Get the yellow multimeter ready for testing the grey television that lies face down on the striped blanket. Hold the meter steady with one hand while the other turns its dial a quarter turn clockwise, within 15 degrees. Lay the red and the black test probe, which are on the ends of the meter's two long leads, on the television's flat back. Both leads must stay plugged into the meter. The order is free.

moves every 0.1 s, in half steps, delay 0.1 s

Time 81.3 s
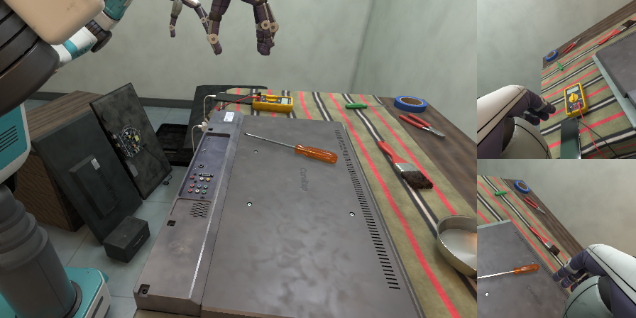C534 R501529388500600500598500520062t515508622i521586623m504587623r488587620l472589604e442516317 L465545503507599493402505481093t515510622i521397619m504395623r487394619l472398598e376551520

R488498498500466500500t500506500i500489500m500488500r500489500l500491502 L545530503491468491500
R488498500502466500500t500505500i500490500m500489500r500489500l500491502 L543528505491468491500
R488498500500466500500t500506500i500496500m500495500r500495500l500491501 L543528505489466492500
R488498500500466500500t500507500i500496500m500496500r500496500e500512486 L543530503489466492500
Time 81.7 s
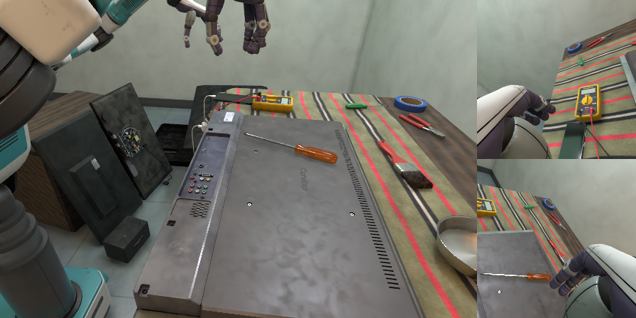C534 R499529388500600500589500545041t515516622i521573623m504573623r488573620l472578607e442519313 L475552504515598488410509457093t515510622i521397619m504395623r487394619l472398598e377551520

R488498500500466502500t500508500e498506488 L543530503491468491500
R488498498500466502500t500502499i500494499m500497499e500512490 L543530503491468491500
R489498498500466500500t502519494i499487498m500493498 L545528505491466491500
R488498500500466500500t500502500i499500500m500501500 L543528505491466491500
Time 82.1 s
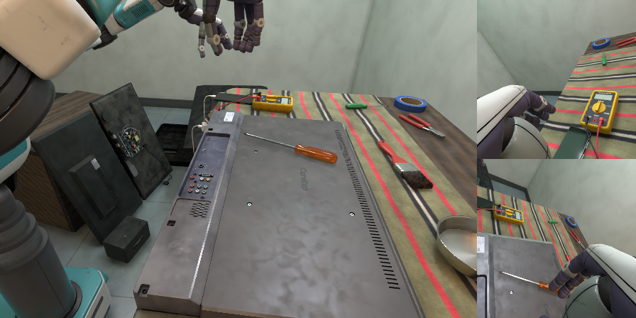C534 R496529388500600500574500567030t515523622i521568623m504569623r488571620l472573607e443522310 L485559505525596485425509435093t515510622i521397619m504395623r487394619l472398598e381549520

R488498500500466500500t501511497i500497499m500498499 L543530503491468491500
R488498500500466500500t499493502i501507501m500503501 L543530503491468491500
R488498498500466500500m500502501 L543530503491466491500
R488498498500466500500t499493502 L545530503491466491500
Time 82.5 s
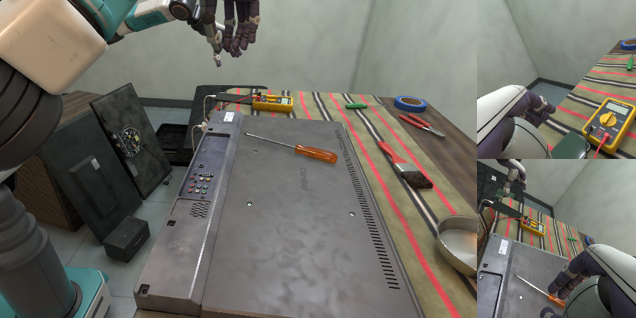C534 R494528388500600500554500584022t516530620i521567622m504568622r488571620l472573607e444525310 L495565506534593486444508417093t515510622i521397619m504395623r487394619l472398598e388547519

R490498500500466502500e505506503 L545530503491468491500e543480489
R488498500500466502500e506506509 L543528503491468491500e544476487
R486496500500466500500e506506511 L543530503491468491500e546480483
R488500500500466500500 L545538505491470493500e548480480
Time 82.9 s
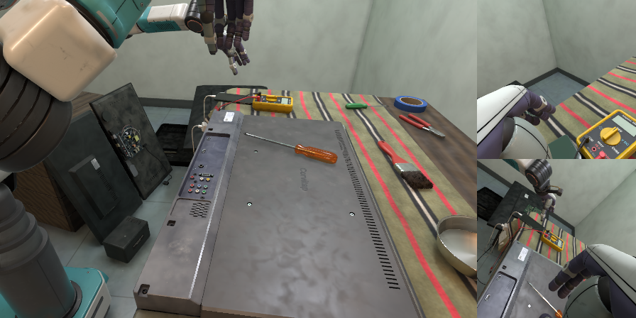C534 R491528388500600500530500595029t515525622i521570623m504570623r488571620l472573607e445527312 L506572507543589489467504406093t515510622i521397619m504395623r487394619l472398598e398543516

R490498500500466500500 L546542507493478495500e546482481
R488496498500470500500 L542544508495484495500e540486482
R490498500498476500500 L533546507497490496500e535484480
R494500501498482500500 L527538506
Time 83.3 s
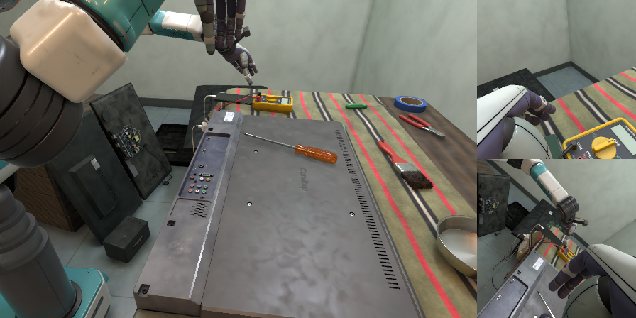C534 R489528388500600500507500600030t515525622i521570623m504570623r488571620l472573607e446528315 L516582508548587491482500402093t515510622i521397619m504395623r487394619l472398598e408539512

R496498499500488500500 L515522506500498500500
L505508503
hold
hold
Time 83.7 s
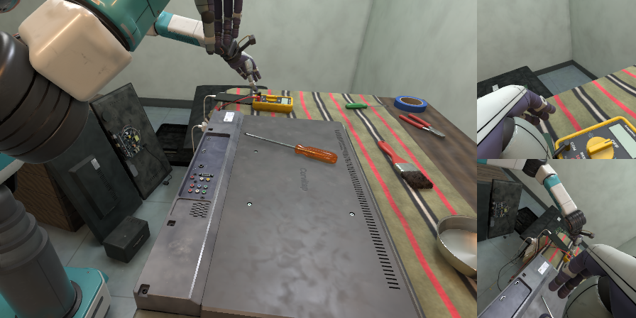C534 R488528387500600500499500600030t515525622i521570623m504570623r488571620l472573607e446528317 L519586509549587492484500401093t515510622i521397619m504395623r487394619l472398598e412537510

hold
hold
hold
L498498498
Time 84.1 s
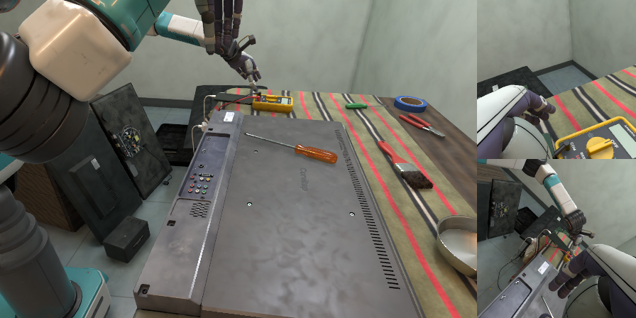C534 R488528387500600500499500600030t515525622i521570623m504570623r488571620l472573607e446528317 L519586509549587492484500401093t515510622i521397619m504395623r487394619l472398598e412537510

hold
hold
L500500500
L504510499
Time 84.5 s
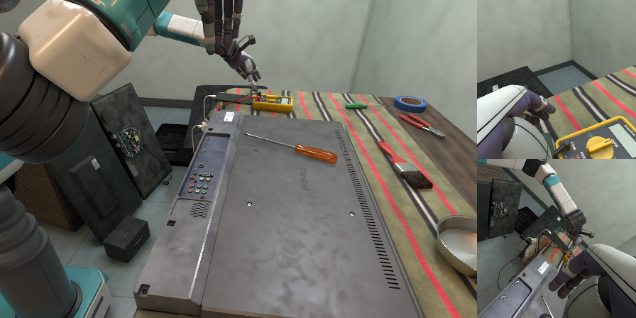C534 R488528388500600500499500600030t515525622i521570623m504570623r488571620l472573607e446528317 L519586509549587492484500401093t515510622i521397619m504395623r487394619l472398598e412537510

L510522496
L514536496e519496489
R500498500 L517546495e522496486
L517546495e527494481
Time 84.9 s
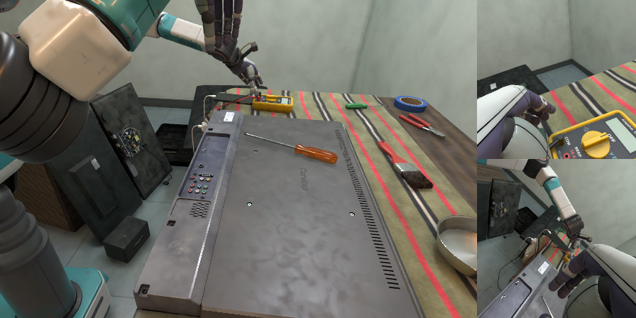C534 R488528387500600500500500600030t515525622i521570623m504570623r488571620l472573607e446528317 L521593508548587492484500401093t515510622i521397619m504395623r487394619l472398598e414537509

L515544496e525492482
R498496500 L512534498e522494484
L508526499e518496487
L504518499e511498492
